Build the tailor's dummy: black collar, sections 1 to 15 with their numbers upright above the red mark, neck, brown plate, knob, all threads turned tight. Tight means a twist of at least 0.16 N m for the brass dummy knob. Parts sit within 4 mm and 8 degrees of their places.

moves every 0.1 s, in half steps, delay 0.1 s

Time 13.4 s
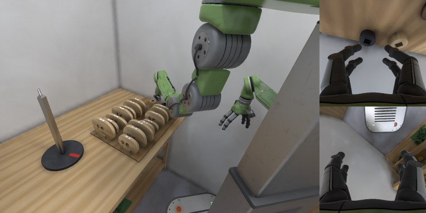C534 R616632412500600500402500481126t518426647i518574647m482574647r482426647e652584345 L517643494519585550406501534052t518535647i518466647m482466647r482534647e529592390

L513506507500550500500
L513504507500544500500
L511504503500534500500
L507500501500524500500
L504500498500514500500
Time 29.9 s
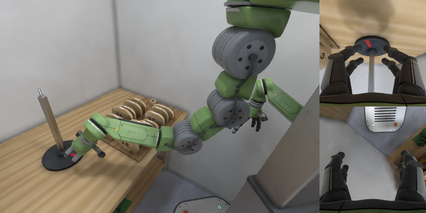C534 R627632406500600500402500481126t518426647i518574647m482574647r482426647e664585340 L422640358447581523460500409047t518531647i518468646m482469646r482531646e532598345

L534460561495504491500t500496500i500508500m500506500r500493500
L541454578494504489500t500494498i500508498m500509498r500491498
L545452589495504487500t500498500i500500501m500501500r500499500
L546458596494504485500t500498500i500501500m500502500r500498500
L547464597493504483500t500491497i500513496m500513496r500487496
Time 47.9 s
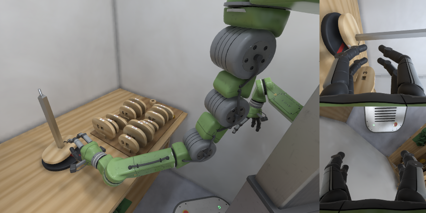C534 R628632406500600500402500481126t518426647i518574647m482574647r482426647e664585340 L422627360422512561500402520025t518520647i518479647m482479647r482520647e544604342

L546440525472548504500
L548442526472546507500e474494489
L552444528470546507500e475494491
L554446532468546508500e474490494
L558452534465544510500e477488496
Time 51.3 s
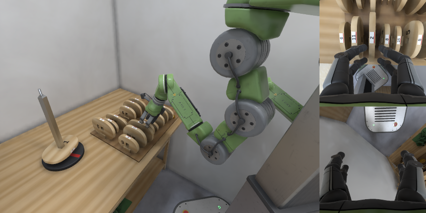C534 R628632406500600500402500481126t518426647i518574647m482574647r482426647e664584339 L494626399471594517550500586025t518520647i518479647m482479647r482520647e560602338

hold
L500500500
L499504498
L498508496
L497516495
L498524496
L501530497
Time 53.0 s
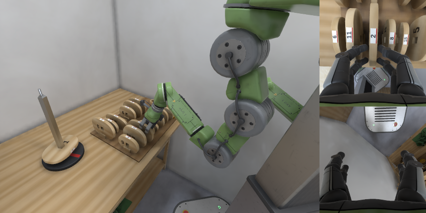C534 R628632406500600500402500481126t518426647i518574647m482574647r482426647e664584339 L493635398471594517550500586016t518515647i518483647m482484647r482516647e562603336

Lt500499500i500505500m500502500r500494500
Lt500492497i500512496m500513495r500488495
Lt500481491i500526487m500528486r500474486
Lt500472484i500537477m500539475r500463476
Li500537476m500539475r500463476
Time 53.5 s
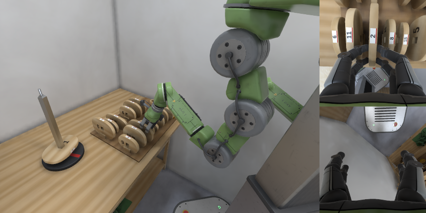C534 R628632406500600500402500481126t518426647i518574647m482574647r482426647e664584339 L493635398471594517550500586011t518513646i518486646m482485647r482513646e562603336

L499494498i500537477
L501484497r500464477
L504472500498498505500
L509462504497500511500
L515460510492502523500
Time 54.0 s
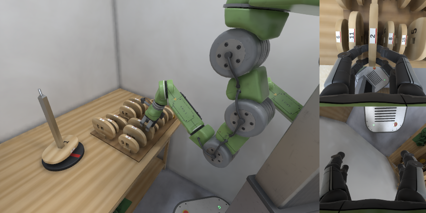C534 R628632406500600500402500481126t518426647i518574647m482574647r482426647e664584339 L494630398467593516550503586011t518513646i518486646m482486646r482513646e562602336

L522460515487502535500
L527466519484504541500
L528472521482508546500
L527478519480512550500
L526480518480512550500
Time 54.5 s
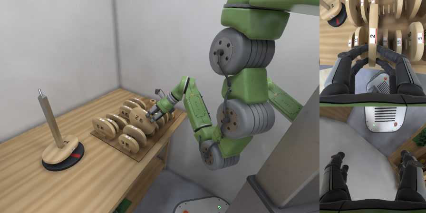C534 R628632406500600500402500481126t518426647i518574647m482574647r482426647e664584340 L500621404431572504547540579011t518513646i518486646m482485646r482513646e557602330

L523484517479514548500
L519486514478518547500
L516486512477520545500
L511484512478520542500
L498470517481512536500
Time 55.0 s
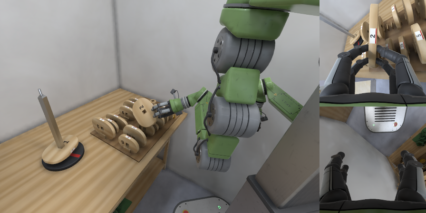C534 R628632406500600500402500481126t518426647i518574647m482574647r482426647e664584339 L504616408410542506536570562011t518513646i518486646m482485646r482513646e551603329

L482454526483504528500
L468434538486494519500
L452418542488484511500
L440408536490480508500
L429406525490480508500
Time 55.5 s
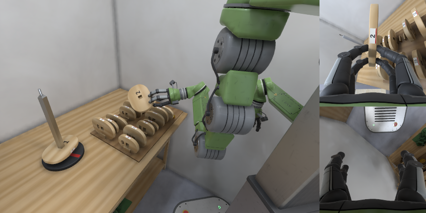C534 R628632406500600500402500481126t518426647i518574647m482574647r482426647e664584339 L493598416404527494520582553011t518513646i518486646m482485646r482513646e553604347

L421408510490482508500
L413410495489484506500
L405416481488486507500
L401424474488490507500
L400430468488492507500
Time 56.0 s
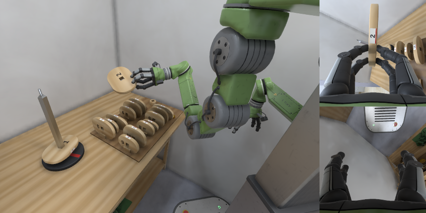C534 R628632406500600500402500481126t518426647i518574647m482574647r482426647e664584339 L469574414405521477508589546011t518513646i518486646m482485646r482513646e547600365

L397436463488496507500
L394444458487500505500
L393452452487504505500
L393462447487508505500
L394470444487512505500
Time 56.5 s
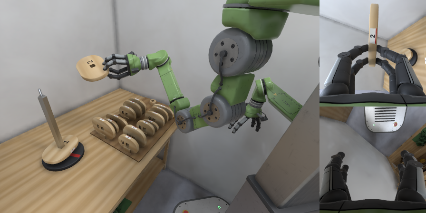C534 R628632406500600500402500481126t518426647i518574647m482574647r482426647e664584339 L437560402404513475505595532011t518513646i518486646m482485646r482513646e537596368

L397476438488516507500
L400484430488520507500
L405492422487524505500
L412498416487528505500
L428506407487534505500
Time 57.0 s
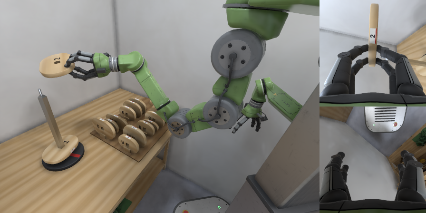C534 R627632406500600500402500481126t518426647i518574647m482574647r482426647e664584339 L412557385401508491506598520011t518513646i518486646m482485646r482513646e530596359

L444512403486540508500
L466518409489542509500
L485518419491540509500
L494518430491540509500
L497526440491542509500
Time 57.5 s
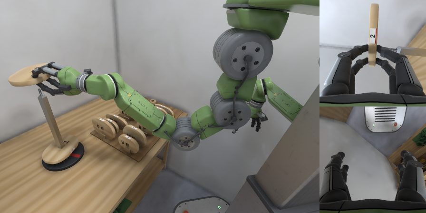C534 R628632406500600500402500481126t518426647i518574647m482574647r482426647e664584339 L403563362405503531504600505011t518513646i518486646m482485646r482513646e531597345

L497526454491540509500
L500524470493530508500
L501522486496518505500
L503518496499508503500i500537476r500465478
L504508500
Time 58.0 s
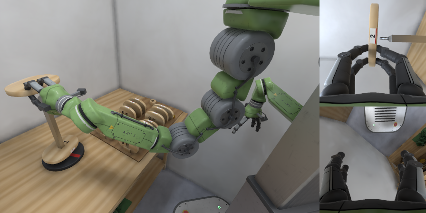C534 R627632406500600500402500481126t518426647i518574647m482574647r482426647e664584339 L402569356412500548500600500011t518513646i518486646m482485646r482513646e527598340

hold
hold
hold
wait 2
L503496501
hold
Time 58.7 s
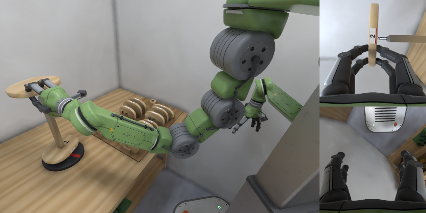C534 R627632406500600500402500481126t518426647i518574647m482574647r482426647e664584339 L403569356412500548500600500011t518513646i518486646m482485646r482513646e528598340

hold
L504496500
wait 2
L503502501
L504506503499502498500
L504514503
L504522503499502498500
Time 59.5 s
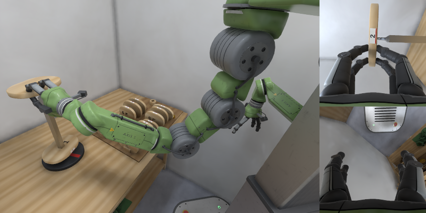C534 R627632406500600500402500481126t518426647i518574647m482574647r482426647e664584339 L403571357413501549501600500011t518513646i518486646m482485646r482513646e528599340

L504528503499500498500
L504528500
L504526500500500500500
L503522501
L503530501
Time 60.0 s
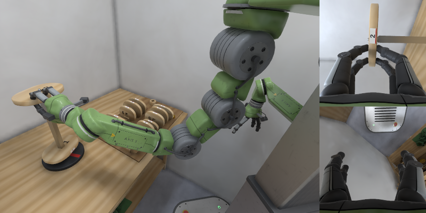C534 R627632406500600500402500481126t518426647i518574647m482574647r482426647e664584339 L403579357413503549503600499011t518513646i518486646m482485646r482513646e530600341

L503542501
L503564501
L503582501
L503592501
L504596500
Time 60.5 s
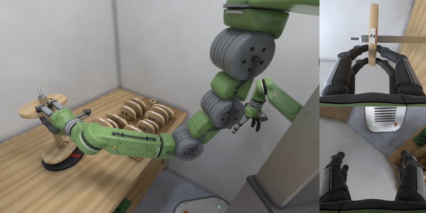C534 R628632406500600500402500481126t518426647i518574647m482574647r482426647e664584339 L403595357413503549502600499011t518513646i518486646m482485646r482513646e533603341

L503598501
L503600501
L504598500
L503596501
L503588501
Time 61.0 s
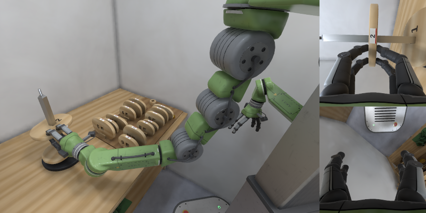C534 R627632406500600500402500481126t518426647i518574647m482574647r482426647e664584339 L403623357413502549502600499011t518513646i518486646m482486646r482513646e531604341

L504572500
L503548501
L503526501
L504510500
hold
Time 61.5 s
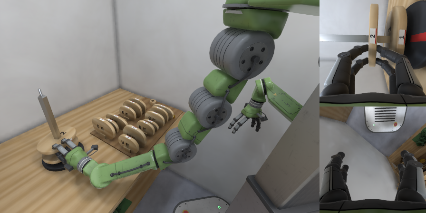C534 R627632406500600500402500481126t518426647i518574647m482574647r482426647e664584339 L403638357413502549502600499011t518513646i518486646m482486646r482513646e526603340

L503498501
hold
Lt501478488i500533480m500534481r500469483
Lt500490496i500515494m500515494r500486495
Lt500501500i500500501m500500501r500500501
Li500499500m500499500r500501500
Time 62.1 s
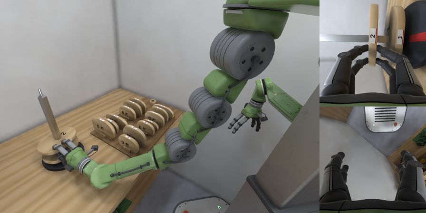C534 R627632406500600500402500481126t518426647i518574647m482574647r482426647e664584339 L403638357413503549502600499012t518514646i518485646m482485647r482514647e527603340

Lt500501499i500499499m500499499r500501499
Lt500501499i500498499m500499499r500501499
Lt500504500i500496500m500496500r500504500
Lt500504500i500496500m500496500r500505500
Lt500504500i500498500m500498500
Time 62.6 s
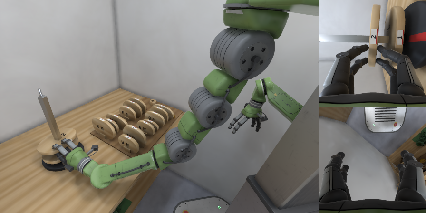C534 R627632406500600500402500481126t518426647i518574647m482574647r482426647e664584339 L403638357413503549502600499021t518519646i518481646m482481647r482517647e526603340

Li500499500
hold
L504500498
Lt501499500i500503499m500503499r500497499
L508502498t500495499i500508498m500508498r500492498
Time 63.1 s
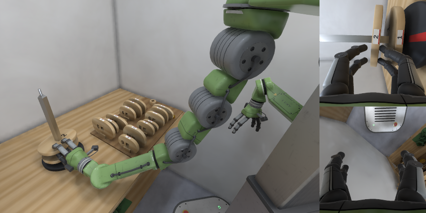C534 R628632406500600500402500481126t518426647i518574647m482574647r482426647e664584339 L403638357413503549502600499025t518522646i518480646m482480646r482520646e526603340

L510504497t500493498i500510497m500511497r500489497
L511508496t500495499i500506498m500507498r500492498
L512508493i500502500m500504499r500495499
L514510492t500499500i500500501m500502499r500497499
L516510491i500499501m500501500r500499500
